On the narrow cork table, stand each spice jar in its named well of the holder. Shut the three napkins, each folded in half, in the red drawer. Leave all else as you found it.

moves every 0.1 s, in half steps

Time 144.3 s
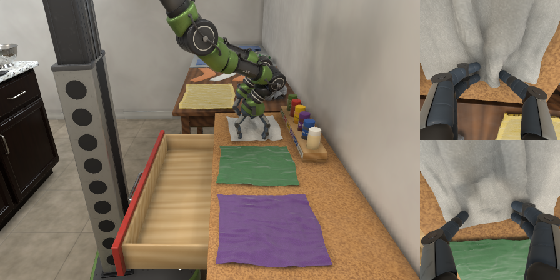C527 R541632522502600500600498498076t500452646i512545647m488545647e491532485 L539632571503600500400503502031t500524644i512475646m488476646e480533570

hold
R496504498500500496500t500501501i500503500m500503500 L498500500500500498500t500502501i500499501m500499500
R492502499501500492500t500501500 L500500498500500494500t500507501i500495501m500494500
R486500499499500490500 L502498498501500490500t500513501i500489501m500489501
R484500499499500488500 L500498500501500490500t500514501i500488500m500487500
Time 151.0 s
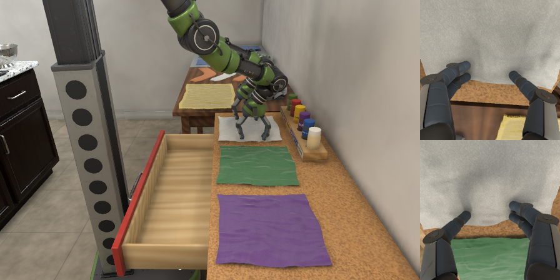C527 R541632520501600500600499498067t500457645i512541647m488541646e493532484 L539632569501600500400501502067t500543645i512458646m488458646e482532570

R498502500
R498498500m500501500
R496494500
R496490500m500502500
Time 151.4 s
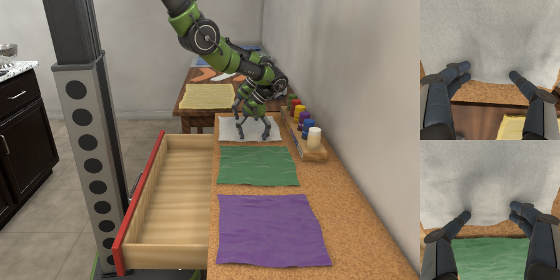C527 R541632520501600500600499498068t500457646i512543647m488542646e492532484 L539632569500600500400500502067t500543646i512458646m488458646e482532570

R494490500500500498500i500499500m500501500
R488490499500500496500i500499500m500500501 Li500499500m500499501
R482494499m500499500
R478496500
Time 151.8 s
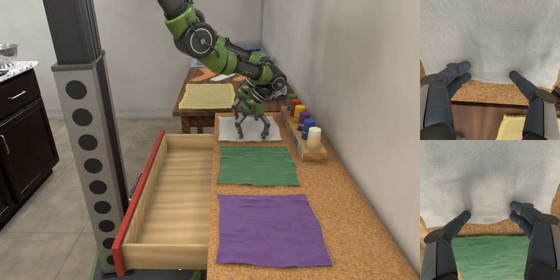C527 R540630520502600500600498498069t500457646i512542647m488543647e489534483 L539632569500600500400500502068t500543646i512458646m488459647e482532570

R482502501 L496502500
R488506499500500502500
R494510500 Lt500501500
R498510498
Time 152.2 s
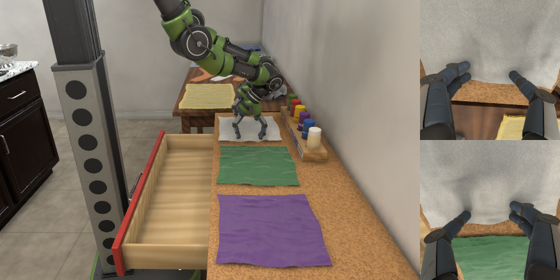C527 R538631520502600500600498498068t500457646i512542647m488542647e487535482 L539632569501600500400501502068t500543646i512458646m488459647e482532569

R500508500 Lm500498500
Rt500500499 Lt500500499
R498506500
hold
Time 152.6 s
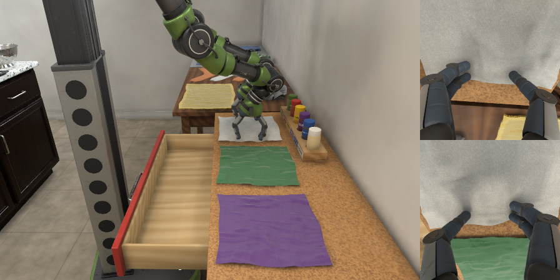C527 R538632520501600500600499498068t500456645i512542647m488541646e489534483 L539632569501600500400501502068t500543645i512458646m488458647e482532569

Rt500501500
Rm500501500
Lt500500501
hold
Rt500505500i500497500m500497500 Lt500497501i500504500m500503500
